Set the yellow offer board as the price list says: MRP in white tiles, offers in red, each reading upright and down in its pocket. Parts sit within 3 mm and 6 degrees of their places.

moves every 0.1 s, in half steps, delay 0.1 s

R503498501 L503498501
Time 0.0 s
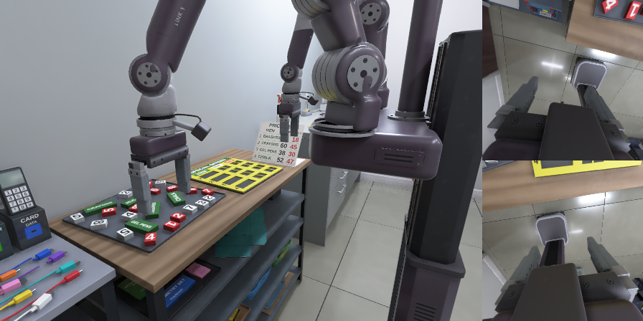C518 R544559496500600500550500587094e568437484 L463560370500600500549500587094e502446378

R504496502500502500500 L507494488500494500500
R507490507500504500500 L514486470500486500500
R512484511500506500500 L525478446501476502500
R514480515500508500500 L538470429500468500500
R515476516500510500500 L547466421500462500500
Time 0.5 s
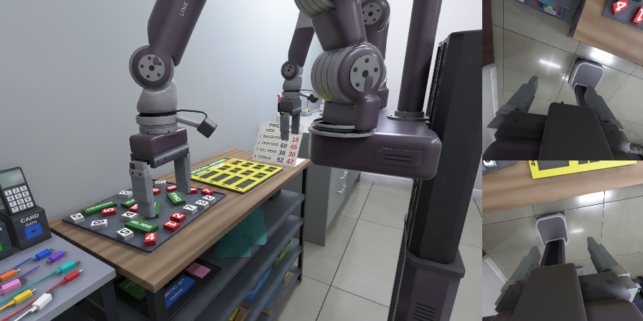C518 R545556499500600500554500584094e572436484 L468556359500600500534500594094e507443372

R516476518500512500500 L552464417500458500500
R517474520500512500500 L558464420499456498500
R517474520500510500500 L564464421499456498500
R517476520500510500500 L569462425497456499500
R517476520502512499500 L575462431497456499500
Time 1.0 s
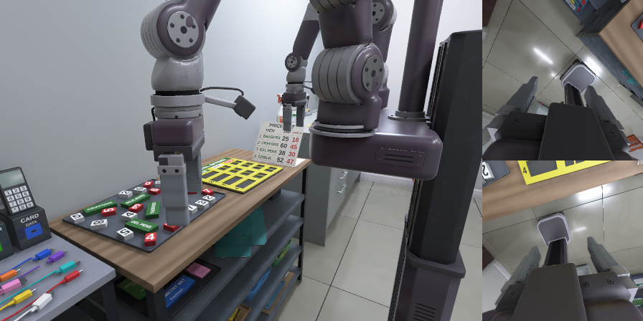C518 R549550504499600500562501578094e579432483 L484547338499600501494499600094e521437364

R515478516502510499500 L569466444499460498500
R513482513500508500500 L558472456499468498500
R508488509500506500500 L539482473499478498500
R503494505 L520490487
L507496496499496498500
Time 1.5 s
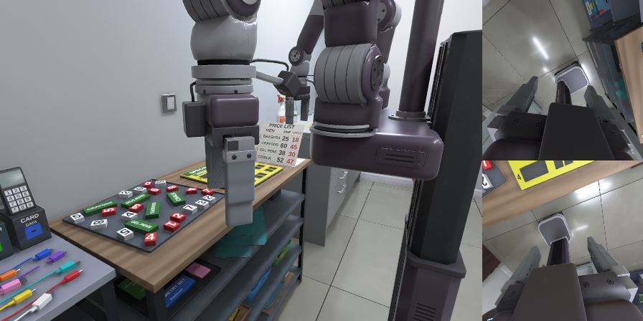C518 R552545506500600500567500574094e583430481 L497541327499600500469499595094e529433363

hold
L501498502499500498500
L501498502
hold
hold
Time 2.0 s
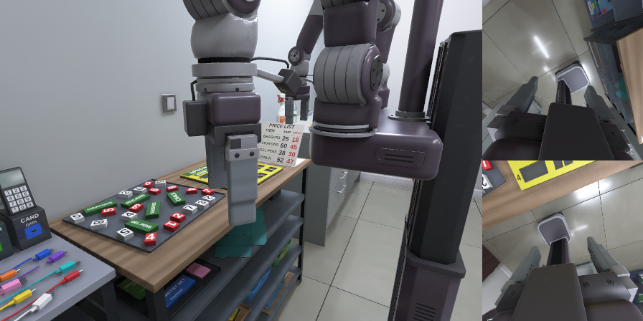C518 R552545507500600500567500574094e582430481 L497540327500600500468500595094e529433363

hold
R502498503 L501498502
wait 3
R503506501 L503502501
R503518501e498518501 L501516502e500518500
R501534502e498536501 L501534502e500534500
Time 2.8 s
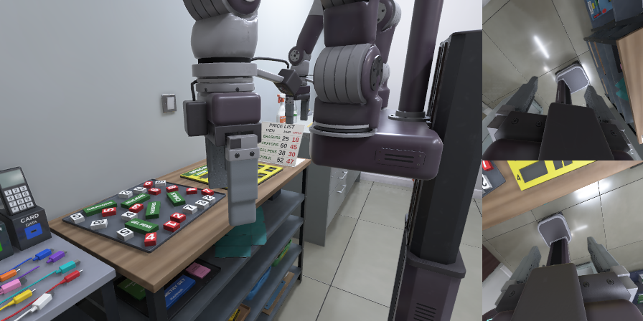C518 R552546507500600500567500574094e582432482 L497541327500600500468500595094e529435363

R501546502e497544502 L501546502e498544497
R500548500e493544504 L501546502e497544495
R502544499e497542502 L501542502e499540498
R501538502e502540499 L501536502e500538500
R501526502e507536493 L503526501e505536504
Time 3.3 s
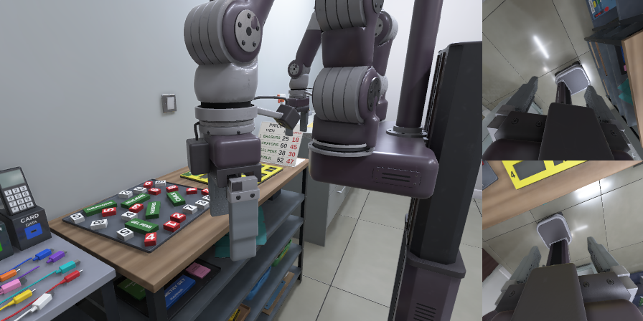C518 R552559507500600500567500574094e581443482 L497554328500600500468500595094e529446362

R501512502e509522492 L503512501e507522507
R503502501
hold
hold
hold
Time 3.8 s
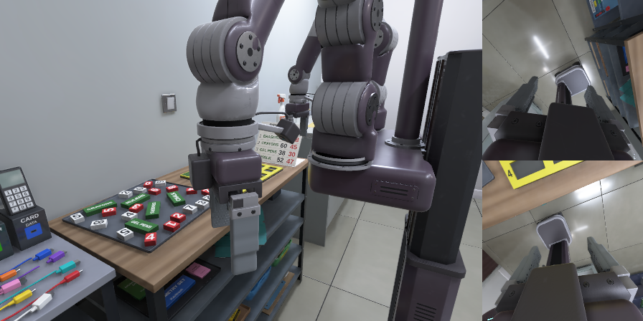C518 R552561507500600500567500574094e583446481 L497556327500600500468500595094e529449363

hold
L501498502 B501500496
B503499488
B505498478
B506497470
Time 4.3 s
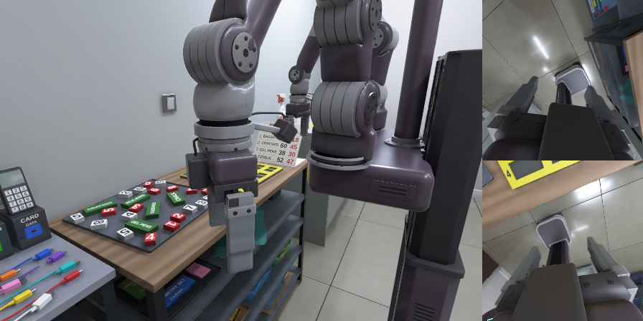C518 R554561508500600500569500572094e584446482 L494556330500600500471500596094e527449366

B508497462
B510497455
B512496447
B513495441
B514494435
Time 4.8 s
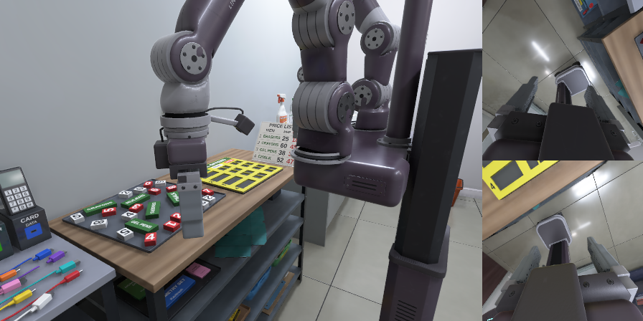C518 R566561517500600500580500560094e592446487 L477556352500600500487500599094e514449383

B515494430
B516493426
B517493423
B517493420
B518493419
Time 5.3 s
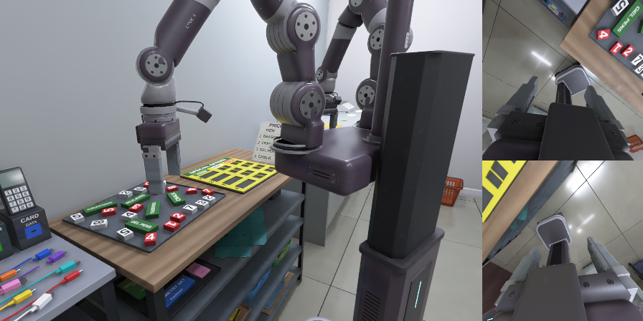C518 R588561527500600500594500535094e605446491 L457556393500600500515500599094e501449413

B518492419
B517492419
B517493421
B517494423
B516494427
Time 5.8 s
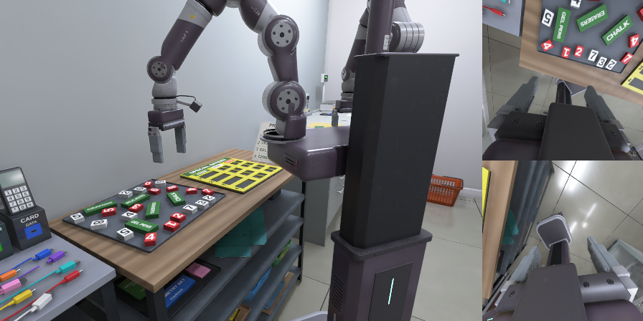C518 R615561531500600500600500505094e620446491 L450556442500600500544500590094e498449448

B515494431
B514494437
B512495442
B511495448
B510496456
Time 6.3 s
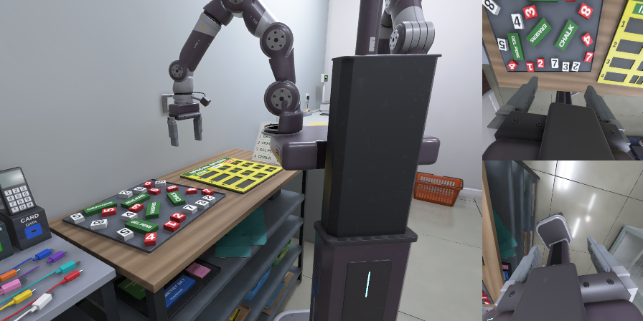C518 R636561528500600500598500481094e631446488 L455556482500600500565500576094e502449475

B508497464
B506498472
B504499481
B502499490
hold
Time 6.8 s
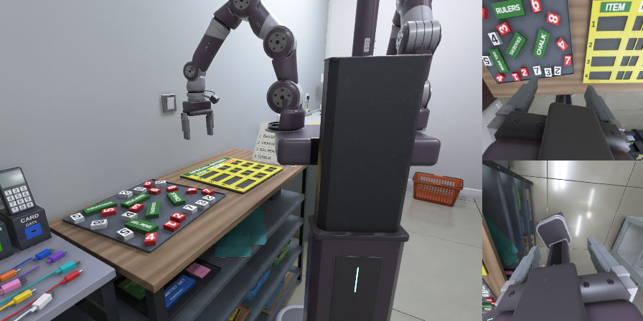C518 R646561525500600500595500470094e635446486 L460556500500600500573500568094e506449485

hold
hold
hold
hold
E501500
E514502
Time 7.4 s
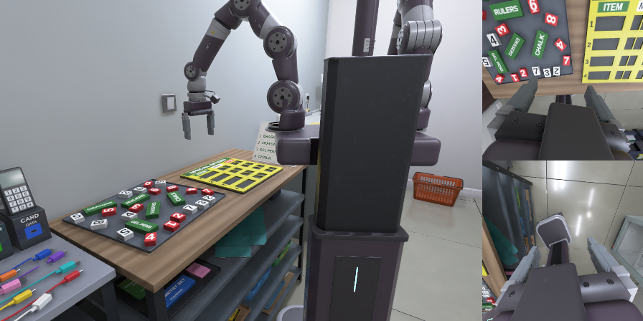C518 R646561524500600500595500470094e635446486 L460556500500600500573500568094e506449485

E541506
E575511
E606516
E627519
E636520
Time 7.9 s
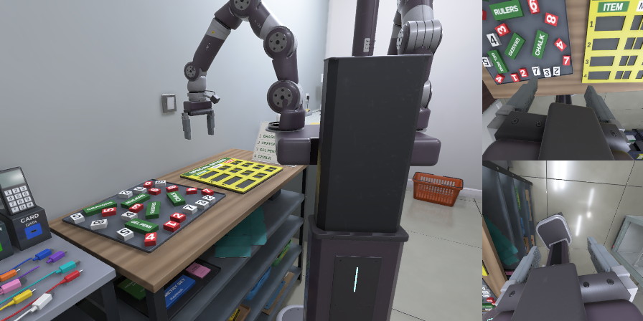C518 R646561524500600500595500470094e635446486 L460556500500600500573500568094e506449485

E632519
E613517
E583512
E548507
hold
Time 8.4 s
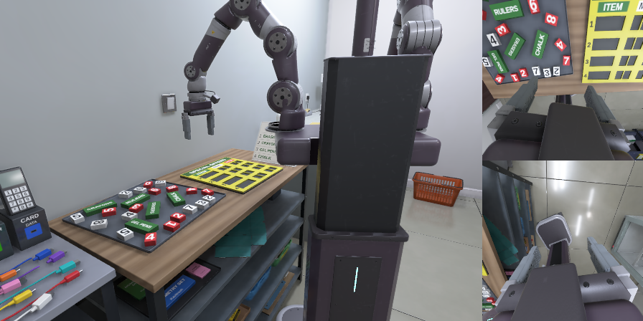C518 R646561524500600500595500470094e635446486 L460556500500600500573500568094e506449485

hold
hold
hold
hold
hold
L480506507500502500460
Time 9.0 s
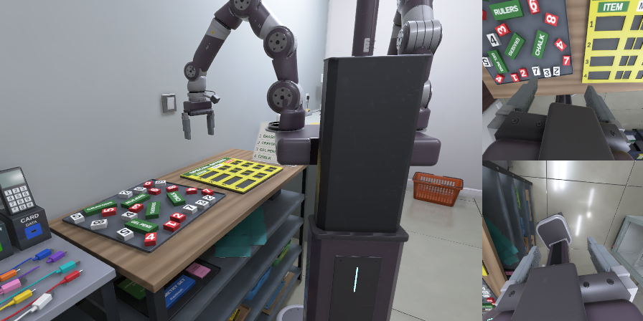C518 R646561524500600500595500470094e635446486 L460556500500600500573500568094e506449485

L456516516500502500460
L437536522500502500461
L427556526500504500500
L427574526500506500500
L431586524
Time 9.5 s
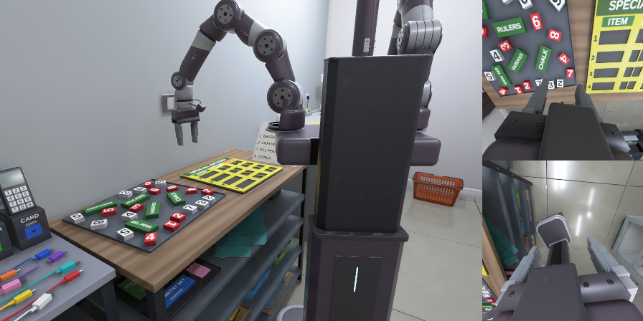C518 R646561524500600500595500470094e635446486 L443568505501600500575499566054e488461491

L437592522500504503500
L444596521501506504500
L449600520503506503500
L455598518501504502500
L465584511500504503500
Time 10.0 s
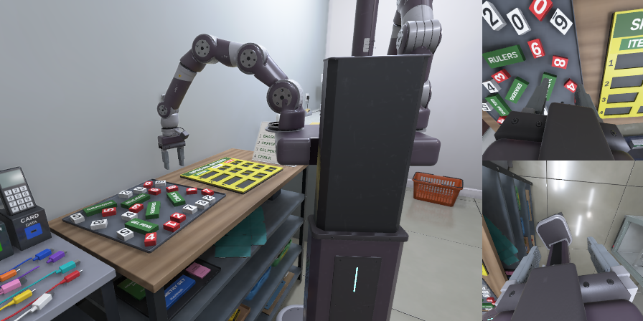C518 R646561524500600500595500470094e636446486 L428595511501600500578499562054e471485497

L478566508
L490538503
L498516501
hold
hold
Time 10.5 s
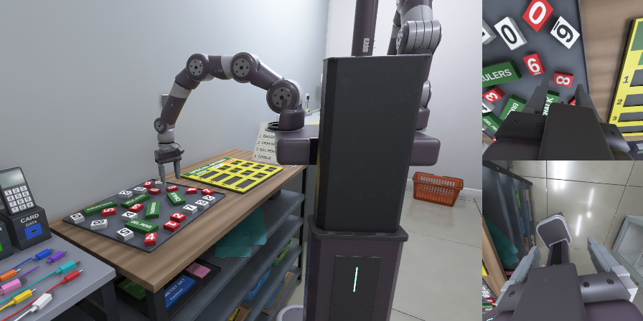C518 R646561524500600500595500470094e636446486 L424605512500600500579500561054e467494499

hold
hold
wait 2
L503516497
L505534496
L503538497
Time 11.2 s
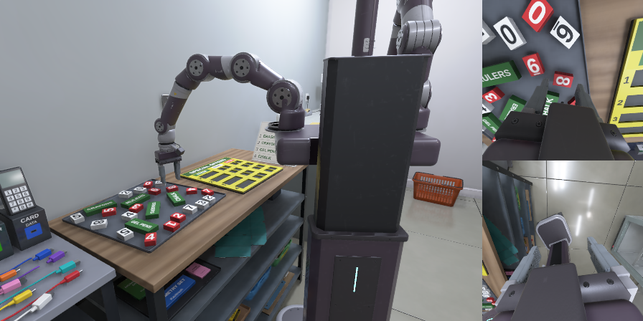C518 R646561524500600500595500470094e636446486 L425608512500600499579500561054e466497499

L503534500
L503522500
L502508499
L502500499
hold
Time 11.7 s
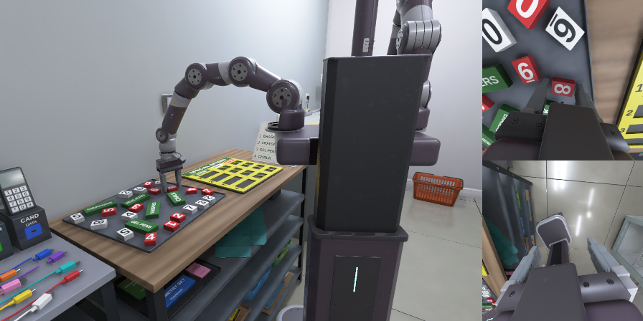C518 R646561524500600500595500470094e636446486 L425614512500600500579500561054e465502499

hold
L502498499500500500478
hold
hold
hold
